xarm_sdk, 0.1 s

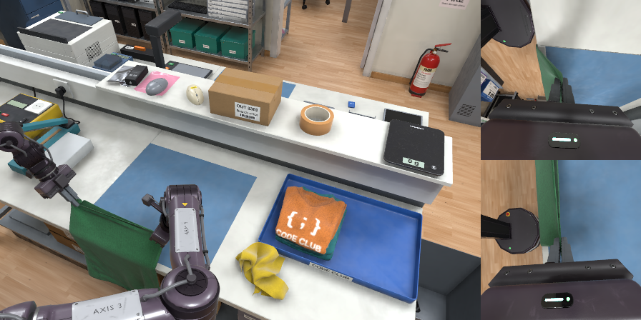R 508 -158 94, 0 47 -88, 100 1 0, 3. L 507 171 95, 0 -47 -88, 100 0 0, 3. Base. Camera 117 -604 975, 64 29 -72, 40 -92 -1
right.set_servo_cartesian([507.9, -157.6, 93.5, -180.0, -28.1, 90.5])
right.set_gripper_position(23)
left.set_servo_cartesian([506.8, 170.8, 94.7, -179.9, 27.8, 90.0])
left.set_gripper_position(25)
base.move(0.0, 0.0, 0.0)

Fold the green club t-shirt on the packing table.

right.set_servo_cartesian([508.4, -158.9, 94.6, -179.9, -28.1, 90.3])
right.set_gripper_position(32)
left.set_servo_cartesian([506.9, 171.5, 94.8, -180.0, 27.6, 90.0])
left.set_gripper_position(41)
base.move(0.1, -0.1, 0.0)
